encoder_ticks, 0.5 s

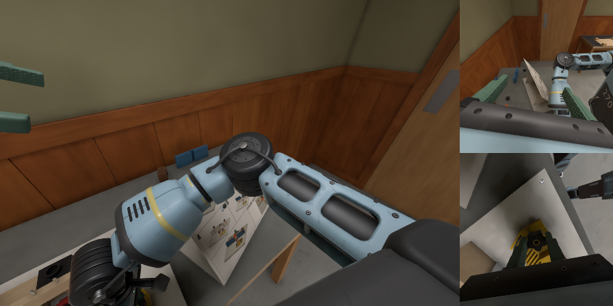R joints 100 -12 -111 92 -89 68 -163, 289 133 67, -1 1 -100, -100 6 1, 36. L joints 85 44 -26 112 -71 78 -17, 400 140 527, 25 -88 -40, -96 -17 -21, 110. Torso joints 510. Base. Camera 105 -30 592, 77 -28 -57, -34 -94 0
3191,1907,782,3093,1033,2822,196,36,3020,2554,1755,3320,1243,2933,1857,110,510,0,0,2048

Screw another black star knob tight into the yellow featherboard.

3179,1902,772,3081,1024,2815,193,26,3019,2554,1755,3319,1244,2934,1855,110,510,0,0,2048
